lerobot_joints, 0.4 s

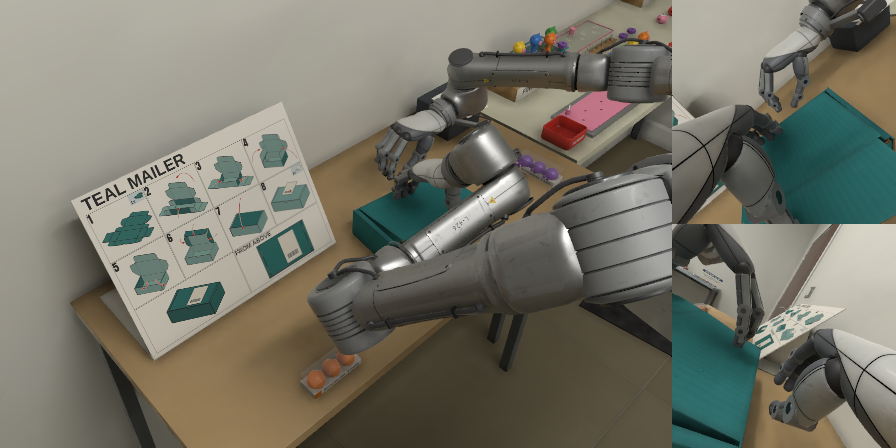R joints 58 27 -59 51 137 -56 -84, 693 -8 73, -6 53 -85, 9 85 52, 20, tips 16 32 134, 24 69 136, 7 69 135, -11 70 132. L joints 39 27 -68 117 9 -97 83, 542 27 98, 0 1 -100, -100 -4 0, 104, tips 8 17 129, 25 -120 131, 7 -119 132, -12 -120 128. Torso joints 804. Base. Camera -121 698 916, 61 -41 -68, -56 -83 0
{"right_j1.pos": 57.9, "right_j2.pos": 26.9, "right_j3.pos": -58.8, "right_j4.pos": 51.4, "right_j5.pos": 137.1, "right_j6.pos": -55.9, "right_j7.pos": -84.2, "right_grip.pos": 20, "right_thumb_x.pos": 15.5, "right_thumb_y.pos": 32.1, "right_thumb_z.pos": 134.0, "right_index_x.pos": 24.5, "right_index_y.pos": 68.8, "right_index_z.pos": 135.7, "right_middle_x.pos": 6.9, "right_middle_y.pos": 68.8, "right_middle_z.pos": 135.1, "right_ring_x.pos": -11.4, "right_ring_y.pos": 69.6, "right_ring_z.pos": 131.5, "left_j1.pos": 39.3, "left_j2.pos": 26.6, "left_j3.pos": -68.3, "left_j4.pos": 117.0, "left_j5.pos": 8.9, "left_j6.pos": -97.2, "left_j7.pos": 83.0, "left_grip.pos": 100, "left_thumb_x.pos": 8.0, "left_thumb_y.pos": 16.9, "left_thumb_z.pos": 129.2, "left_index_x.pos": 25.0, "left_index_y.pos": -119.5, "left_index_z.pos": 131.1, "left_middle_x.pos": 6.7, "left_middle_y.pos": -119.4, "left_middle_z.pos": 131.9, "left_ring_x.pos": -11.8, "left_ring_y.pos": -120.0, "left_ring_z.pos": 127.8, "t1.pos": 804.4, "forward.pos": 0.0, "left.pos": 0.0, "turn_left.pos": 0.0}

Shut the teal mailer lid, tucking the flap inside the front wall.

{"right_j1.pos": 57.9, "right_j2.pos": 27.1, "right_j3.pos": -58.9, "right_j4.pos": 51.9, "right_j5.pos": 137.2, "right_j6.pos": -55.7, "right_j7.pos": -84.0, "right_grip.pos": 20, "right_thumb_x.pos": 15.4, "right_thumb_y.pos": 32.2, "right_thumb_z.pos": 134.0, "right_index_x.pos": 24.5, "right_index_y.pos": 69.4, "right_index_z.pos": 135.4, "right_middle_x.pos": 6.9, "right_middle_y.pos": 68.8, "right_middle_z.pos": 135.1, "right_ring_x.pos": -11.4, "right_ring_y.pos": 69.5, "right_ring_z.pos": 131.6, "left_j1.pos": 39.2, "left_j2.pos": 26.6, "left_j3.pos": -68.4, "left_j4.pos": 116.9, "left_j5.pos": 8.7, "left_j6.pos": -97.1, "left_j7.pos": 83.1, "left_grip.pos": 100, "left_thumb_x.pos": 8.2, "left_thumb_y.pos": 17.1, "left_thumb_z.pos": 128.4, "left_index_x.pos": 25.0, "left_index_y.pos": -119.5, "left_index_z.pos": 131.1, "left_middle_x.pos": 6.8, "left_middle_y.pos": -119.4, "left_middle_z.pos": 131.9, "left_ring_x.pos": -11.7, "left_ring_y.pos": -120.0, "left_ring_z.pos": 127.8, "t1.pos": 804.3, "forward.pos": 0.0, "left.pos": 0.0, "turn_left.pos": 0.0}
